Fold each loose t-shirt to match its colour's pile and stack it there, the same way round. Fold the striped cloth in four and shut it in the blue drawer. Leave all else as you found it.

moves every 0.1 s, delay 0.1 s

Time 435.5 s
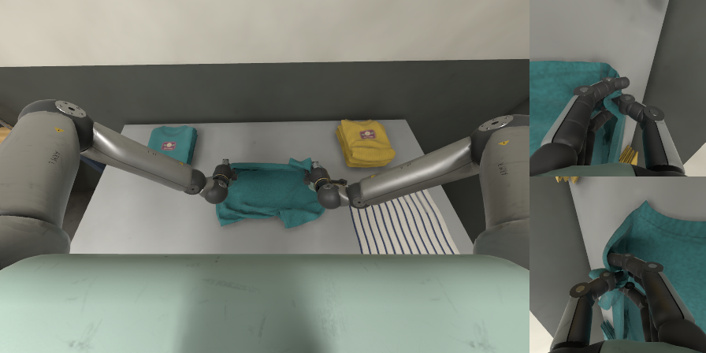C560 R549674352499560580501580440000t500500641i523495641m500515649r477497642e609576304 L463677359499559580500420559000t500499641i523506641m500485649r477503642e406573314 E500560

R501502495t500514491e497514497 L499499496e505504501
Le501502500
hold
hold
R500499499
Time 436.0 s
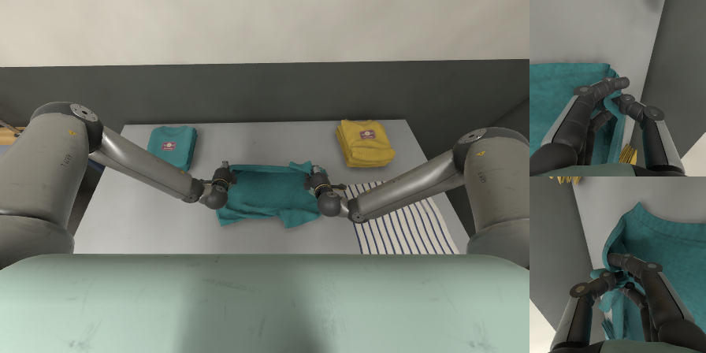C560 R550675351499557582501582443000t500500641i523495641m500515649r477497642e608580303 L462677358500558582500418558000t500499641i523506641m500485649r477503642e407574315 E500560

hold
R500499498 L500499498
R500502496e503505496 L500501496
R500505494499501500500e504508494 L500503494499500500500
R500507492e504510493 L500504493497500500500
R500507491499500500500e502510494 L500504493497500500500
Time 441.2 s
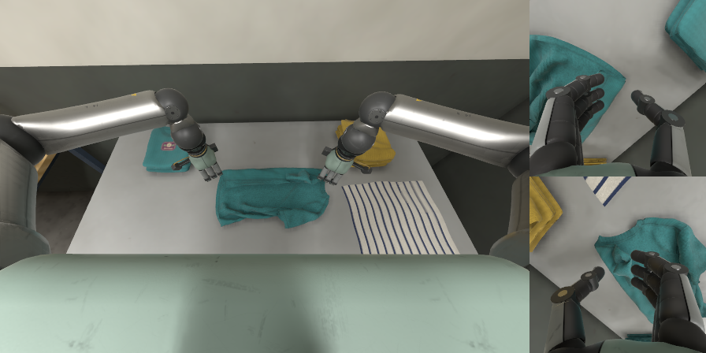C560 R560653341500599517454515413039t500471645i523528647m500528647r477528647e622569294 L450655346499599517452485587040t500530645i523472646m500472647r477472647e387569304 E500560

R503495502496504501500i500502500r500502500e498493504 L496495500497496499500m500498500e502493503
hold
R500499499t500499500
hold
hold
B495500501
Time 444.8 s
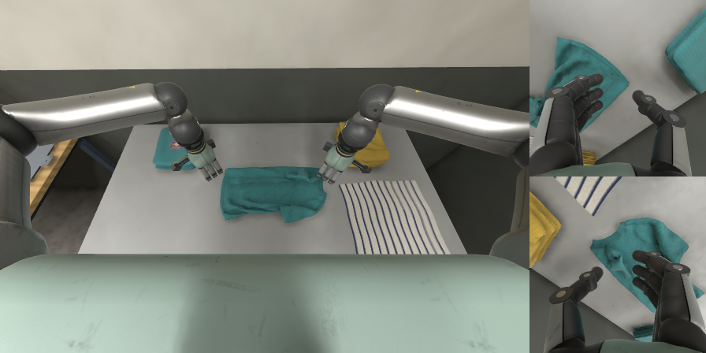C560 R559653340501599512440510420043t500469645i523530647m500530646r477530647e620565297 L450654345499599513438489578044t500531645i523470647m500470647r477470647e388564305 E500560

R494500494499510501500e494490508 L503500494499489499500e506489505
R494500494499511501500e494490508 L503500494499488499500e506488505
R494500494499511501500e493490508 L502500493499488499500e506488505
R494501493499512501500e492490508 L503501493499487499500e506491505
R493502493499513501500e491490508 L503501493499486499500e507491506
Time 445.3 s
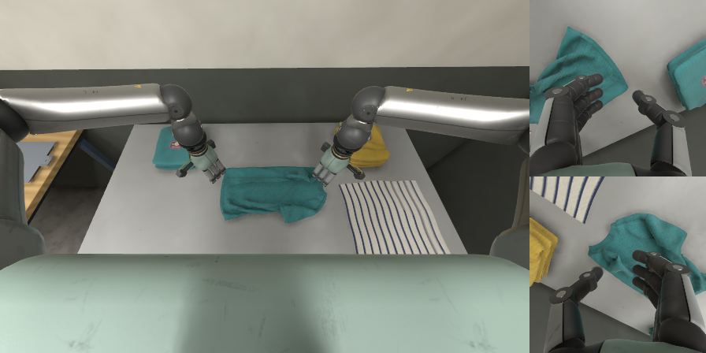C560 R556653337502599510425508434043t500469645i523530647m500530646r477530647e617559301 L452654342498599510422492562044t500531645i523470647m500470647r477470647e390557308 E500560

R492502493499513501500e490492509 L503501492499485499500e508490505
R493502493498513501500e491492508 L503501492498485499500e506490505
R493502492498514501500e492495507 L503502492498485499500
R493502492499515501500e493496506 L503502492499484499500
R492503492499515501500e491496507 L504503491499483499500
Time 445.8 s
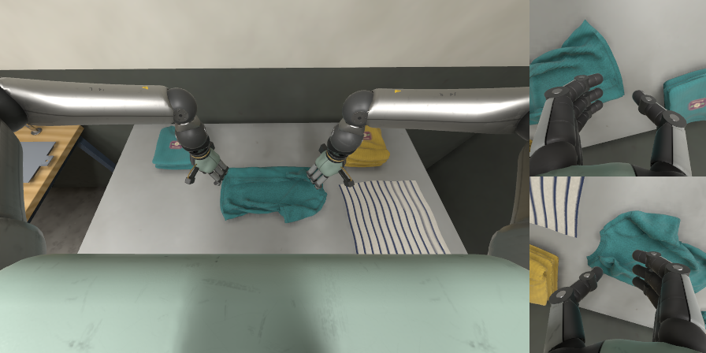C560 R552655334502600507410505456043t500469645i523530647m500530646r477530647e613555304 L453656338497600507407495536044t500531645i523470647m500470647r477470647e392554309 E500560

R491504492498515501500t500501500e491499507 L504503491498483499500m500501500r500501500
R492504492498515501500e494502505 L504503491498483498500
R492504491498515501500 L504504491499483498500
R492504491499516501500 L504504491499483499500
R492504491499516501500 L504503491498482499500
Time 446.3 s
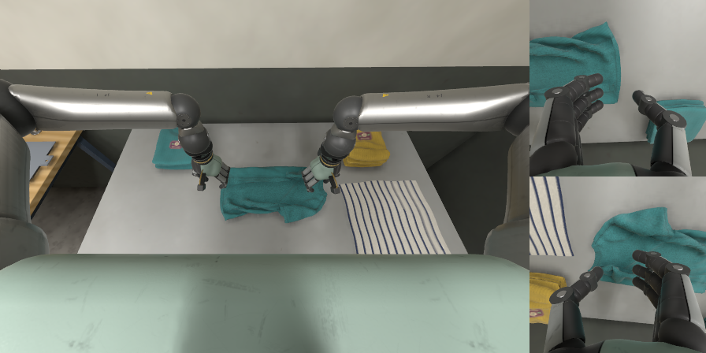C560 R548657330502600503401502485043t500469645i523530647m500530646r477530647e610556307 L456658333498600503400498504043t500531645i523470647m500471647r477471647e393557310 E500560

R492505490498516501500 L504504491498482499500
R491505491498516501500 L503504491499482499500
R491505491499516501500 L504504491499482499500
R492505490500517501500 L504505490499482499500
R492505490501517501500 L505505490500482499500e501505500
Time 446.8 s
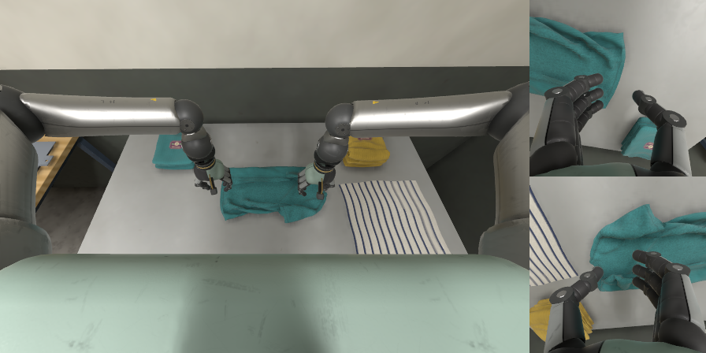C560 R543661325500600500401500516043t500469645i523530647m500530646r477530647e608560308 L458660329499600500405499470043t500531645i523470647m500471647r477471647e393562310 E500560

R492506491501516501500 L504506491501482499500e499504499
R492507491501516502500 L504507491501482499500
R492508491501515501500 L504507491501483499500
R492508490500515501500 L505507491501483499500
R492508490501515501500 L504508490501483499500
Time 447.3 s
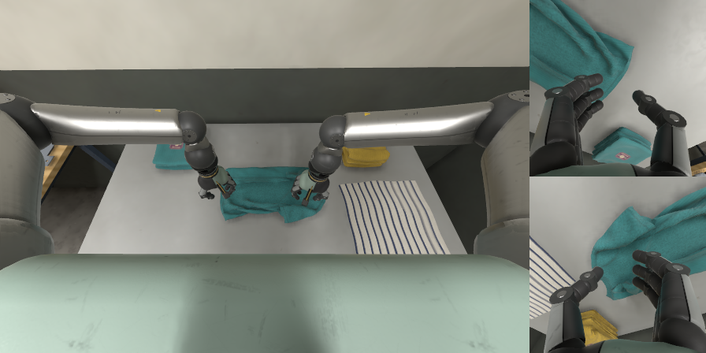C560 R538665321499600501411498545043t500469645i523530647m500530646r477530647e606566309 L460665324501600502420502440043t500531645i523470647m500471647r477471647e393566309 E500560

R492508491501515501500 L504508491501483500500
R492508491501515501500 L504508491501484500500
R493508492501514501500 L504508492501485499500
R494508492501513501500e494506502 L504509492501485499500
R494508492501513501500 L503509492501485499500
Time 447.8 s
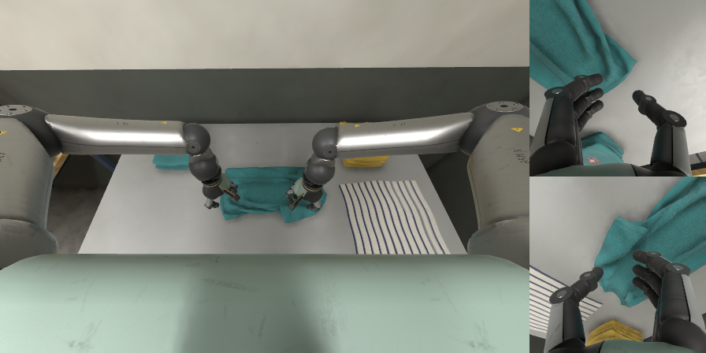C560 R534670316498600504426496567043t500469645i523530647m500530646r477530647e603570309 L462670320501600504442504418043t500531645i523470647m500471647r477471647e394571308 E500560

R493508492500513501500 L503509492501486500500
R493508492500512501500 L504508492501486500500e506506502
R494508492501512500500 L504508492501487499500
R495508493501511500500 L503508493501488499500
R495507493501510501500 L502507494501488500500
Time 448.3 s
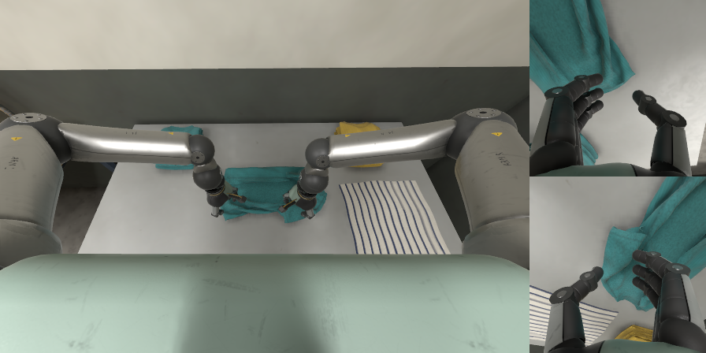C560 R531675313498600505444495583043t500469645i523530647m500530646r477530647e600575310 L464675317501600505465506406043t500531645i523470647m500471647r477471647e395575308 E500560

R495507493501510501500 L503507494501489500500
R496506494500509501500 L503507494500490500500
R496506494500509500500 L503506494500491499500
R496505495501508500500 L502505495501492499500
R497503496 L501503497501495500500
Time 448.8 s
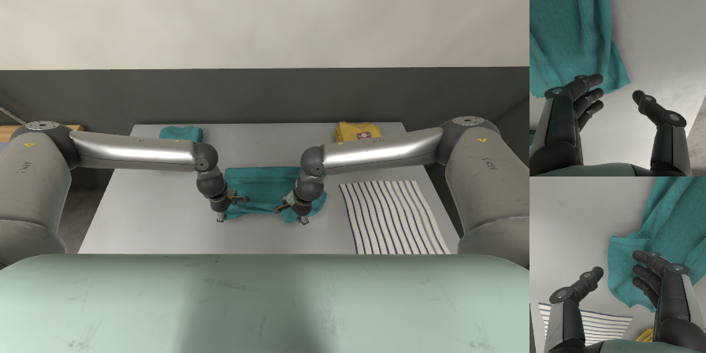C560 R528679310498600506459493591043t500469645i523530647m500530646r477530647e598580310 L465679314501600506484507402043t500531645i523470647m500471647r477471647e397579307 E500560

hold
hold
hold
R501505499i500499500m500499500r500499500 L501505499t500499500i500501500
R501511499t500501500i500498500r500498500 L502511500t500498500i500502500m500501500r500501500
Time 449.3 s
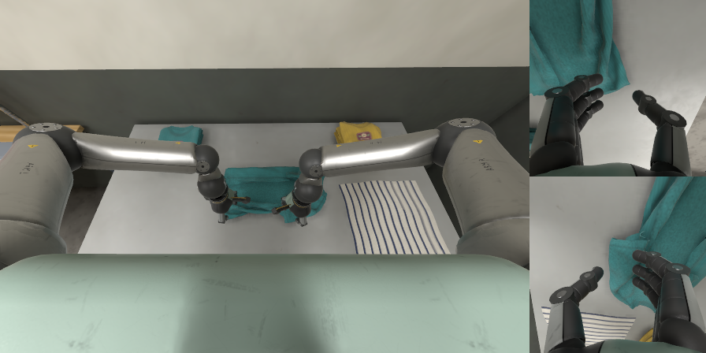C560 R528680310498600506460493591043t500469645i523530647m500530646r477530647e598581310 L466680314501600507485507401043t500531645i523470647m500471647r477471647e397580308 E500560

R502516499t500503499 L503515500t500497500i500501500m500502500r500502500
R501518499501500501500t500501500m500499500 L503517500t500499500i500501500r500501500
R501519499t500502500i500498500e501508496 L504519500t500497500i500501500r500501500e506508501
R502518499501501501500t500501500i500499500m500499500r500499500 L504518501t500499500r500501500
R502516499m500498500 L503515501i500501500
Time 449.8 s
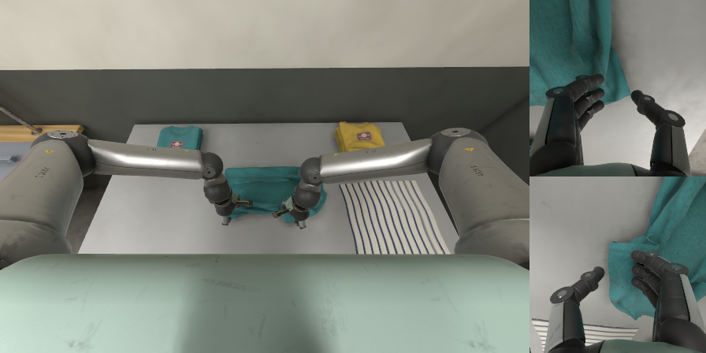C560 R529690310497600507460492592039t500471645i523527647m500528646r477528647e598586307 L468690315501600507485507401038t500529645i523472646m500473647r477472647e401585308 E500560

R501513499 L502513500
R500507499m500499500 L501507499
R500501499
hold
hold
hold
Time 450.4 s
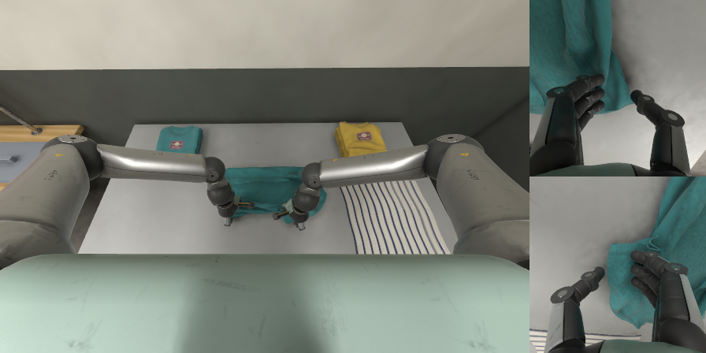C560 R529693310496600508461492592038t500471645i523527647m500527646r477527647e598588306 L468693315501600507485507401038t500529645i523473646m500473647r477473647e402587307 E500560

R500501499 L500501499
R500502499 L500502499
R500502499 L500502499
R500502500 L500502499
R500503500 L500502499
R500503499 L500502499
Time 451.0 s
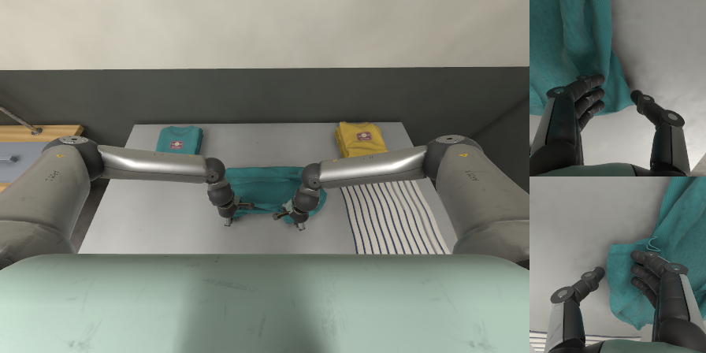C560 R529695311496600508461492592038t500471645i523527647m500527646r477527647e598588306 L468695315501600507485507401038t500529645i523473646m500473647r477473647e402588307 E500560

R500502499 L500502499
R500502499 L500502499
R500502499 L500502500
R500503499 L500502500
hold
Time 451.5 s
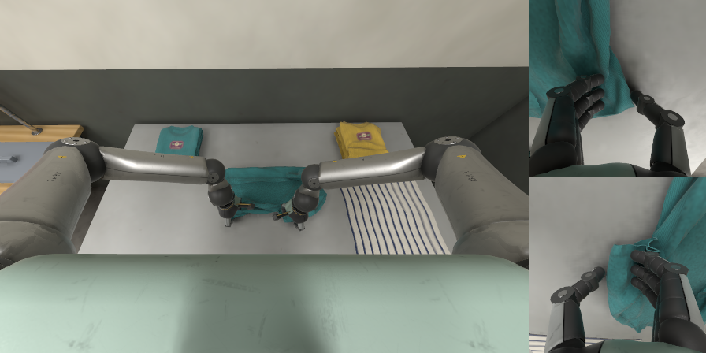C560 R529696311496600508461491592038t500472645i523527647m500527646r477527646e598589306 L468696315501600507485507401038t500529645i523473646m500473647r477473647e402589307 E500560

R500502499 L500502500
hold
Rt500499500
Rt500499501
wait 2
Rt500502500i500498499m500498500r500497500 Lt500498500i500503500m500503500r500503500
R499502500t500503500r500498500 Lt500497500i500502500m500502500r500502500
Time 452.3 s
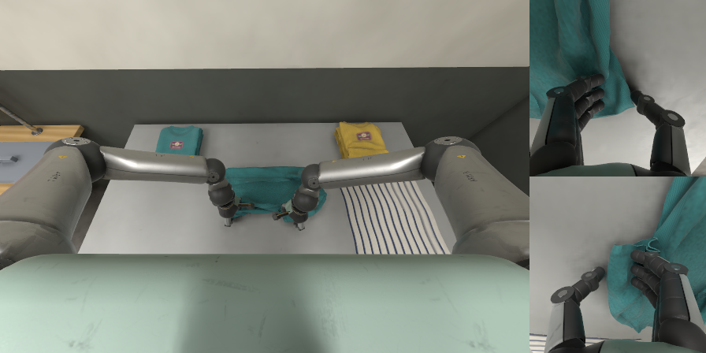C560 R529696311496600507461492592037t500472645i523527647m500527646r477527646e598589306 L468696316501600506485506401037t500528645i523473646m500473647r477473647e402589307 E500560

Rt500509498i500495499m500496499r500496499 L500501501t500490498i500504499m500505499r500505499
R499502501t500516495i500491498m500492498r500492498 Lt500482495i500508498m500509498r500508498
Rt500516495i500491498m500492498r500492498 L500501501t500476491i500512497m500513497r500512497
R500501500t500519492i500488497m500489497r500488497 L500500500t500481492i500512497m500512497r500511497
R500501499t500515494i500490498m500490498r500490498 L500500500t500487495i500510498m500510498r500510498
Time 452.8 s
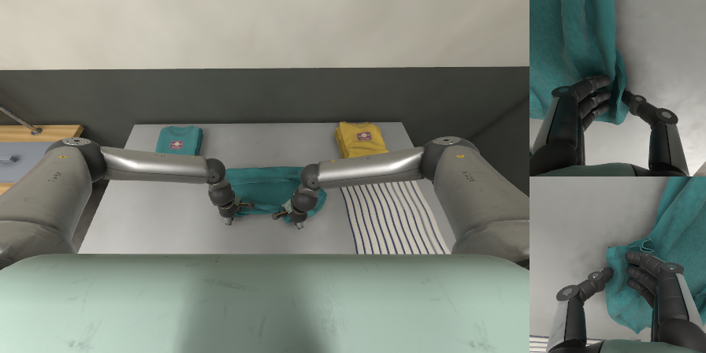C560 R528696311496600508461491592010t500489640i523516644m500517644r477517644e597589306 L468696316501600506485507401004t500507638i523485644m500486644r477485644e402589306 E500560

R500501499t500510497i500492499m500492499r500491499 L500501500t500494499
R500501500t500506498i500494499m500494499r500493499 Lt500497501i500504500m500505499r500504500
R500502500t500505500i500496500m500494499 L500501500
R500502500t500506499i500496500m500493499r500495499 L500501501t500496500i500504500m500507499r500503500
R500502500 L500501501
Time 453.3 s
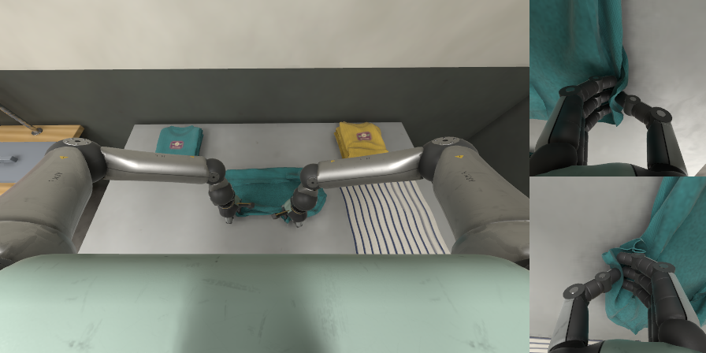C560 R528697312496600508461491592000t500496639i523507643m500513644r477509643e597589306 L468697317501600507485507401000t500504639i523490644m500487645r477491644e402589307 E500560

R500502501t500509496i500496499m500490497r500494499 L500502501t500492497i500506499m500510498r500505499
Rt500509496i500496499m500490497 Lt500491496m500510497r500505499
R499502501t500510495i500496499m500489497r500495499 L500502501t500489495i500506498m500511496r500506498
R499502502m500488497 Li500506498m500512496r500506498
Rt500510495i500498500r500495499 L499502501t500488494
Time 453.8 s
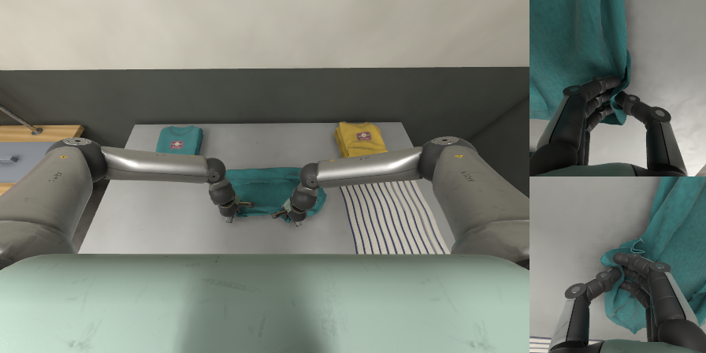C560 R528697313496600508461491592000t500497639i523502642m500513645r477505643e596589307 L469697317501600507485507401000t500504640i523495643m500487646r477495643e402589307 E500560

Rt500511495 L499502501
Ri500498500m500487496 Lm500513495
Lt500488494r500504499
Rt500512494r500496498 Lm500514495
R501502500m500486496r500495498 L499501500i500504499
Ri500499500 Lr500504498
Lt500488494
Rt500513493i500498499m500485495 Lm500515495
hold
Lt500487494r500504499
Ri500499500 Lt500487493i500504498
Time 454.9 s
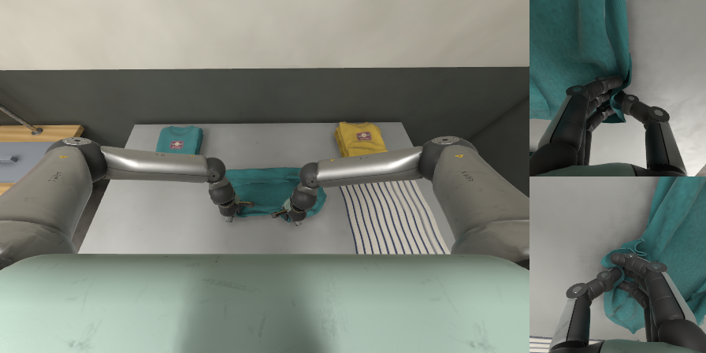C560 R528696313496600508461491592000t500497640i523499642m500513646r477503643e597589307 L469696317501600507485507401000t500503640i523497643m500487647r477497643e402589307 E500560

Lm500516494
hold
Rr500495498 Lt500487493r500503499
Li500504499
hold
Lm500517494
hold
R501500499499499499500 L499501500499500500500t500486493
R501497497498497499500 L499498499498500500500
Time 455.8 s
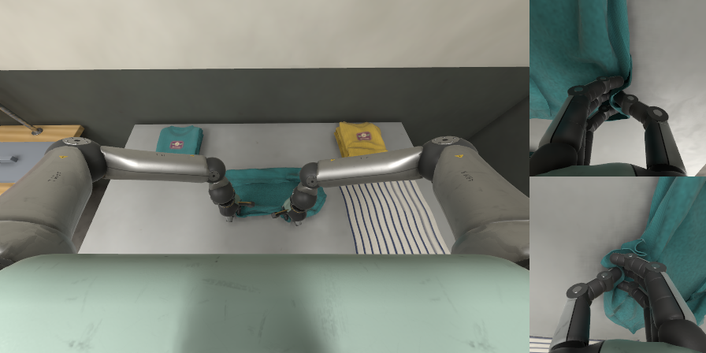C560 R528696313496600507460492591000t500497640i523499642m500513646r477502643e596589307 L469696317501600506485507401000t500503641i523499643m500486647r477500643e402589307 E500560

R501494495497496498500 L498496498497500501500t500486492i500504498m500518494r500503499
R502491493497495498500t500513493i500499500 L498493497497500501500t500486492
R502491491497494498500m500483494r500497499 L498492495497499500500m500519493r500503499
R504492490496494498500 L498493494497499500500i500503499m500520492
R504493488497492498500i500499500 L499495494497500501500t500487492i500503499
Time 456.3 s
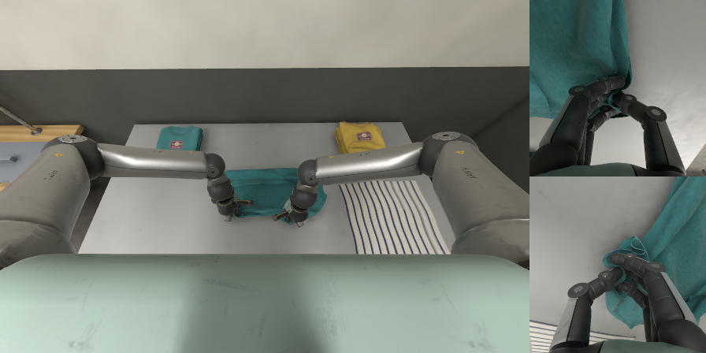C560 R529692308499600501451499587000t500499640i523498642m500514647r477499642e596587308 L467693315501600501486501401000t500501641i523501642m500485648r477502642e402587307 E500560

R506494487499490499500t500513493i500498500m500482494r500498500 L499495494i500503499
R508496486500489500500 L499496494500499500500
R509496485500488500500i500498499r500498499 L498496493500498500500
R509497485500489500500t500514492m500481493r500498499 L498497493
R509498486500490500500m500480493r500498499 L498498493500499500500
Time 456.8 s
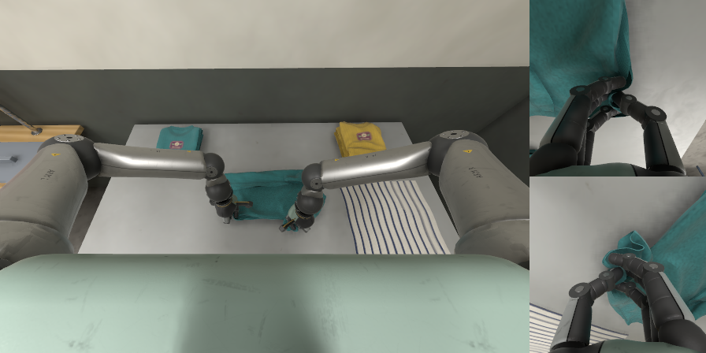C560 R533690301500600500434500575000t500499641i523496642m500515648r477498642e599585307 L467691312500600499487499401000t500500641i523501642m500485648r477503642e401587307 E500560

R509498486500491500500i500499500 L498499494
R508499487500493500500r500498500e505496499 L499499495500499500500
R506499492500496500500i500498500m500479492e503496500 L500499496
Rt500513492e501499499
Li500502499m500521492
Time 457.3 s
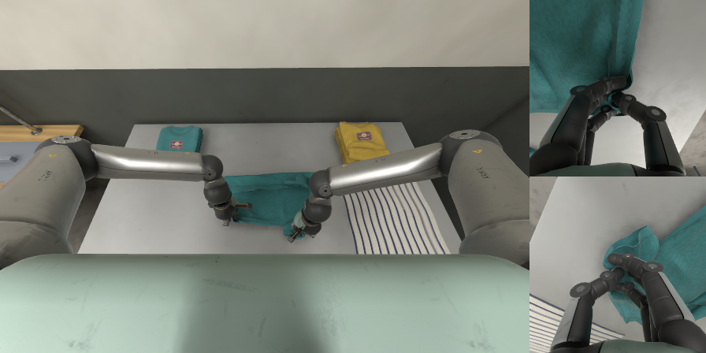C560 R537690296500600500426500568000t500501640i523495642m500515649r477496642e602584306 L466691310500600499489499401000t500500640i523502642m500485648r477503642e400587306 E500560

Rm500478491r500498499
Lr500502499
Lt500487492
hold
Lr500501500
Li500502499
R500499499
R500495501499503500500 L499498499499500500500
R500491503498506499500 L500497500498501500500
R500489504498508499500 L500496501497501500500
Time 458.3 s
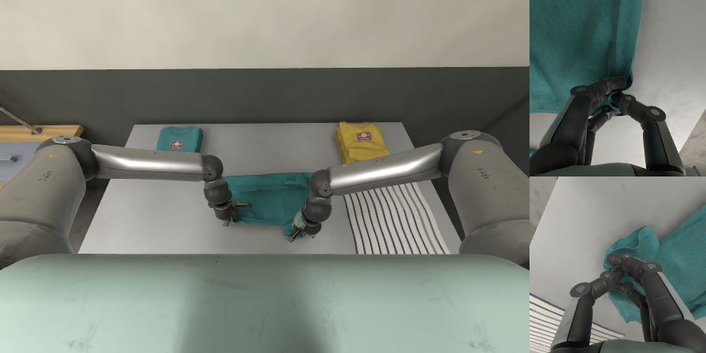C560 R537688297500600499429501570000t500501640i523495642m500515649r477495641e602583306 L466691310500600498488498401000t500499640i523502642m500485649r477504642e400587307 E500560

R500489506498509500500 L500496501497501500500
R500489508498510500500 L500496502497502500500
R500489510497511499500 L500496502496502500500
R500489513496512499500 L500496503494501500500
R500490515494513499500 L500496505493501500500
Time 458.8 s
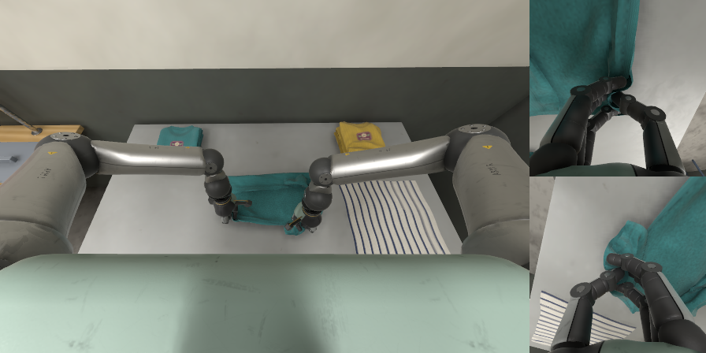C560 R537683302501600494443505582000t500501640i523494642m500515649r477495641e603580307 L466689311500600491486491401000t500499640i523502642m500485649r477504642e401585308 E500560

R501490518493514498500 L500496507492500500500
R500491521493514498500 L500496508492500500500
R500494523493514498500 L499497509492500500500
R500496524492514498500e488493509 L500498509491500500500
R500499523491514497500e482490513 L500499508490500500500e517496510
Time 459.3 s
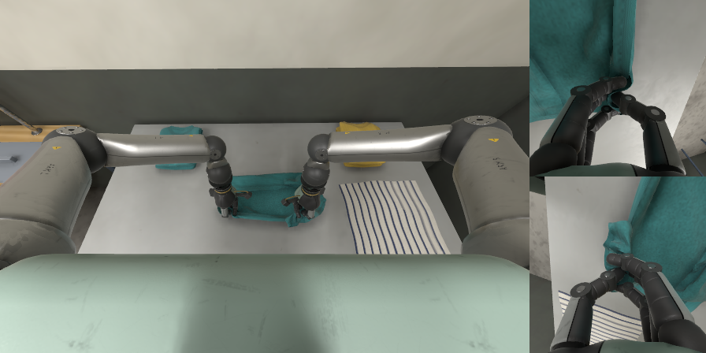C560 R537679313500598481467518592000t500501640i523494642m500515649r477495641e600576310 L466687316500597476485476404000t500499640i523502642m500485649r477504642e406584311 E500560

R500502522490513496500e476490514 L500500507490500500500e519493512
R500503522490512496500e473492514 L500501507491500500500e522492512
R500504521491511496500e472495512 L500502507491500500500e523492511
R500506519493510497500e473501509 L500502506492500500500e522495509
R500507516494508497500e473505507 L500502505494500500500e520498507
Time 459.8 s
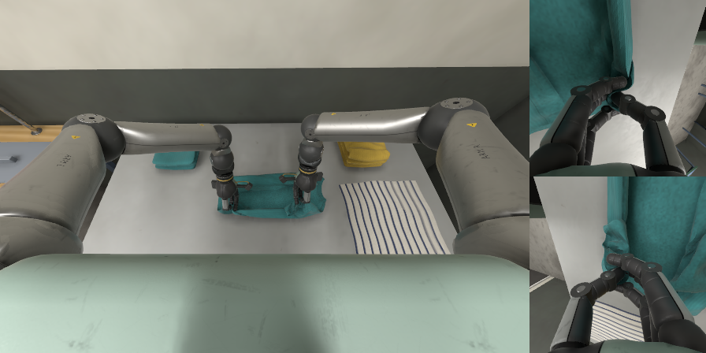C560 R537680325500593463490537592000t500502640i523494642m500515649r477495641e586573316 L466688319500591459485459410000t500499640i523503642m500485649r477504642e417580316 E500560

R500507513494506497500e472504507 L500502505495500500500e519499505
R501509511495506497500e470504507 L500502504496500500500e518499506
R500509511496505497500 L500502503497500500500e517499505
R500508509497504498500 L500502503497500500500e516500503
hold
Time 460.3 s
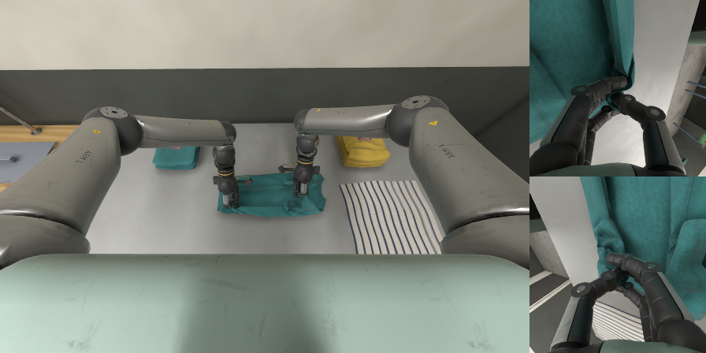C560 R537685332500588453503547588000t500502640i523494642m500515649r477495641e573576319 L466690322500587451485451414000t500499640i523503642m500485649r477504642e425580318 E500560

hold
hold
hold
hold
hold
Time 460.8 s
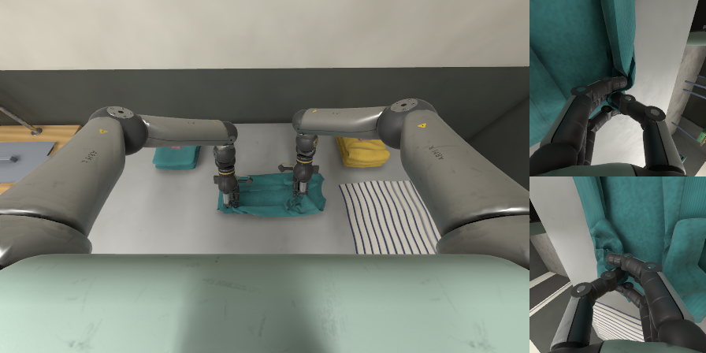C560 R537686333500588453504547588000t500502640i523494642m500515649r477495641e573576319 L466690322500587450485451414000t500499640i523503642m500485649r477504642e425580319 E500560

hold
R503500503 L500500500
R505502506501500500500 L499500501
R507503509503500500500 L499500502
R508503511503500500500 L499501503
R509503512503500500500 L499501503
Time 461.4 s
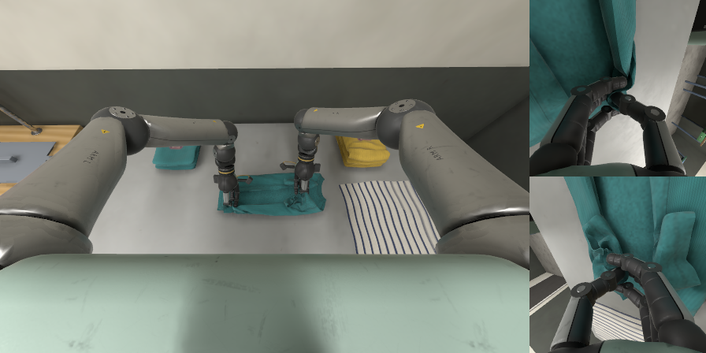C560 R540687337499590455504545589000t500502640i523494641m500515649r477495641e572577319 L466690324500587450485451414000t500499640i523503642m500485649r477504642e426580319 E500560

R509503511503500500500 L499501502
R508503510503500500500 L499501502
R506502508
L500500500
R501499500501500499500
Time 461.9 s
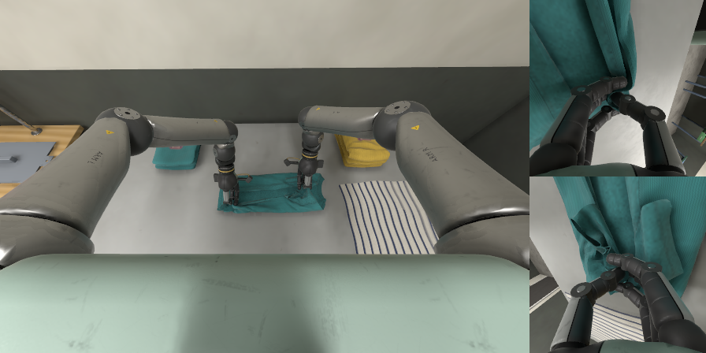C560 R543689343499591459504541591000t500502640i523494641m500515649r477495641e570578319 L466691325500587450485451414000t500499640i523503642m500485649r477504642e428580319 E500560

hold
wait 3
R500499498
R500499497
hold
hold
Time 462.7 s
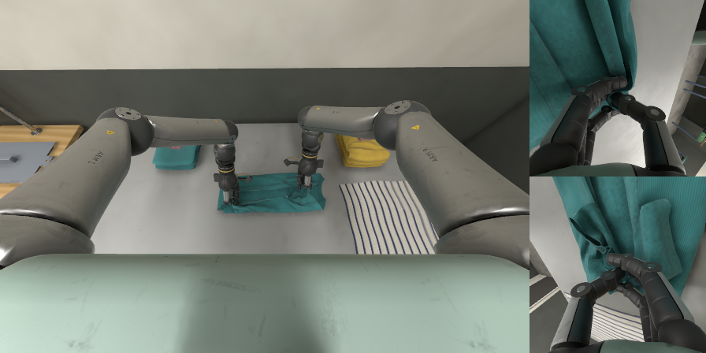C560 R543689342500591459504541591000t500502640i523494641m500515649r477495641e571577319 L466691325500587450485451414000t500499640i523503642m500485649r477504642e428581319 E500560

hold
R500501499 L499500499
R501503500 L499501499
R501503500500500501500 L500502500
R500503499
L501500499
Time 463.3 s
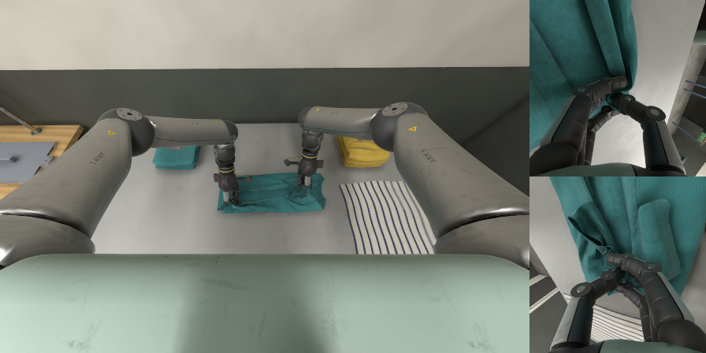C560 R544690343499591459504541591000t500502640i523494641m500515649r477495641e570579319 L466692326500587450485451414000t500499640i523503642m500485649r477504642e429581319 E500560

hold
hold
hold
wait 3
R501498501t500510494i500501500m500479492r500502501 L499498501t500490494i500500501m500520492r500499500
R501497503500501499500t500502499i500506502m500484494r500506503 L499497502500501500500t500498499i500496502m500515494r500495502
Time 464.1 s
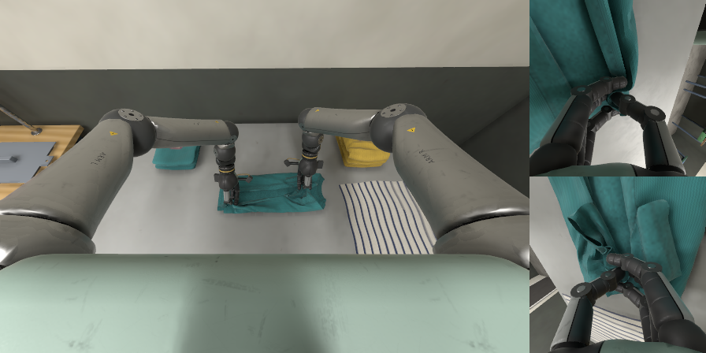C560 R543691343499591459504541591000t500502640i523494641m500515649r477495641e569579319 L466692326500587450485451414000t500499640i523503642m500485649r477504642e429581319 E500560

R500496503t500489504i500514505m500493497r500514505 L500497503t500511504i500487504m500506497r500487504
R500496502t500482505i500518505m500499498r500518505 L500497503t500518505i500482504m500499498r500482505
Rt500477505i500517503m500503497r500517503 L500498501t500524505i500482503m500495498r500482503
R500499499t500479502i500513501m500507498r500513501 Lt500519502
Rt500490500m500505499 Lt500509500
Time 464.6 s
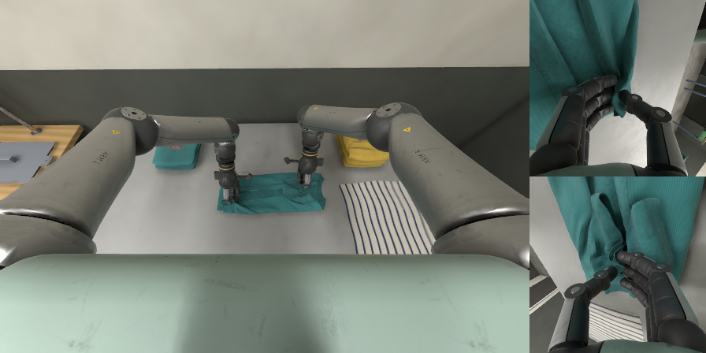C560 R544690345500591459505541591013t500484645i523513646m500515646r477514647e567579319 L466691328499587450485451414015t500517645i523484646m500484647r477485646e431581319 E500560

Rt500498500m500503500 Lt500502500i500498500
Lt500499500
Lt500498500
hold
Lt500499500
hold
R500498499501500500500 L500498500
R500493505504500500500 L500496506503500500500
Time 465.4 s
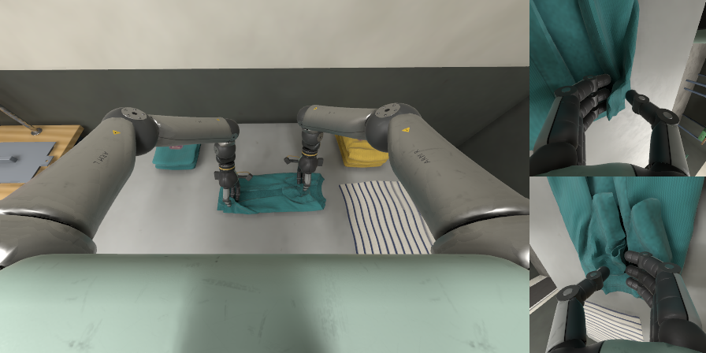C560 R543690345500591459505541591022t500479645i523519647m500519646r477519647e567579319 L466691328499587450485450414022t500521645i523481647m500481647r477481647e431581319 E500560

R501488512507499500500 L500494512507500500500
R502485513509499500500 L500492514509499500500
R500484511510498500500t500499500i500501500m500501501r500501500 L500491514509500500500t500501500i500499500r500499500
R500483508510495501500 L498489511509503499500
R501482504509492502500t500498500i500502500m500502500r500502500e519480500 L498487508508506498500t500502500i500498500m500498500r500498500
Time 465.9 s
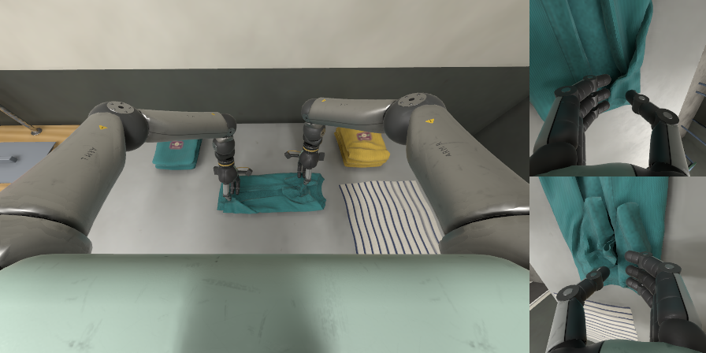C560 R544683352500596473502527596023t500479645i523519647m500520647r477520647e578571319 L466688335499592462484462409022t500521645i523481647m500481647r477481647e424575319 E500560

R502481502508490502500i500502500e518481499 L497485507508508498500
R502480501508488502500e517482498 L496484506508510498500
R503482501508488502500t500498500i500502500m500502500r500502500 L494482505509510497500t500502500i500499500m500499500r500498500
R504483502508487502500 L493482504509510497500i500498500m500499500
R503485502507486502500t500498500i500502500m500502500r500502500 L492484502508511497500t500502500i500498500m500498500r500498500e483482497
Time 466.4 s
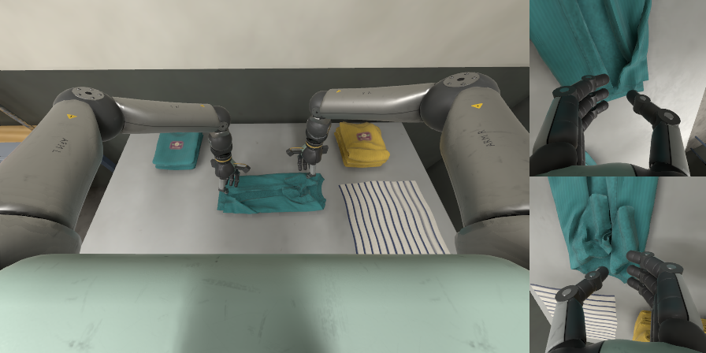C560 R545674354501599489481511598028t500477645i523522647m500522646r477522647e589561317 L463680340499597477468478408027t500523645i523479647m500479647r477479647e414567319 E500560

R503485504505485501500 L492484502508512497500
R503487505503484500500t500498500i500502500m500502500r500502500 L492486500506513498500t500502500i500498500m500498500r500498500
R503487505502483500500m500501500r500501500 L492488499504514499500
R504487505502483500500t500498500i500502500m500502500r500502500 L491488499502515499500t500502500i500498500m500498500r500498500
R504487506503483500500m500501500r500501500 L491488499502516499500
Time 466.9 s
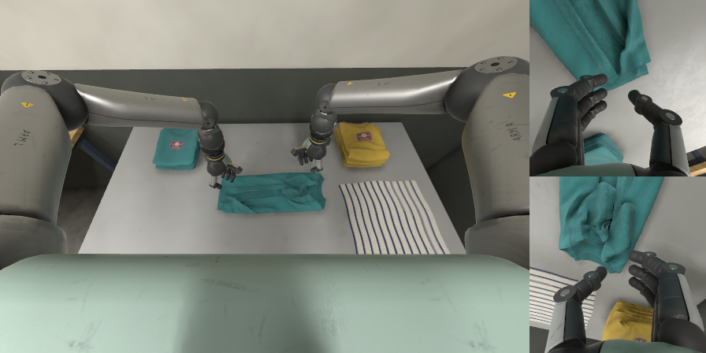C560 R547667357501600497452503588032t500474645i523524647m500524647r477524647e592554317 L459673341499599489445490417031t500525645i523476647m500476647r477476647e407559317 E500560

R504489505503483500500t500498500i500502500m500502500r500502500 L491489498502515499500t500502500i500498500m500498500r500498500
R503489506502483500500i500501500m500501500r500501500e497487501 L491489497503515499500r500499500
R503490506502484500500t500498500i500502500m500502500r500502500 L491490496503514499500t500502500i500498500m500498500r500498500
R503491506503485500500i500501500m500501500r500501500 L491491496502514499500r500499500
R504492506503485500500t500498500i500502500m500502500r500502500 L491492495502513499500t500502500i500498500m500498500r500498500e493489496
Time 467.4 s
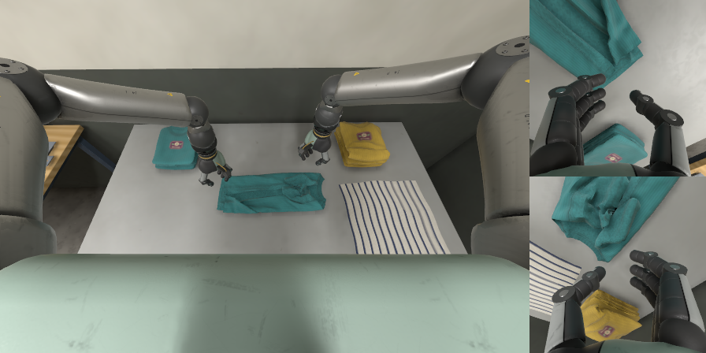C560 R549661361501600502427499569037t500472645i523526647m500526647r477526647e593547316 L454667340498600494424495436036t500528645i523474647m500474647r477474647e400553314 E500560

R504494505502486500500i500501500m500501500r500501500 L492493495502512499500i500499500r500499500
R504495505502487500500t500498500i500502500m500502500r500502500 L491494495502512499500t500502500i500498500m500498500r500498500
R504496505502487500500i500501500m500501500r500501500 L491495494502512499500i500499500
R503496505502488499500t500498500i500502500m500502500r500502500 L492495494502510499500t500502500i500498500r500498500
R503497505502490500500i500501500m500501500r500501500 L492496493501509500500i500499500
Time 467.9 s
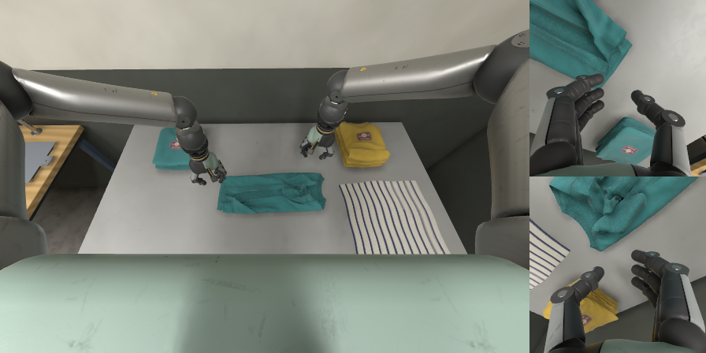C560 R551658365501600507412497547041t500470645i523528647m500528647r477528647e594545315 L449664338499600498411499455041t500530645i523472647m500471647r477472647e395549311 E500560

R502498504501490500500i500501500m500502500r500502500 L493497493501509500500t500502500i500499500m500499500
R503499503501492500500i500501500m500501500r500501500 L495498494501508499500r500499500e493502495
R502499502501495500500 L497499496t500501500e494505496
L499499498501501500500
hold
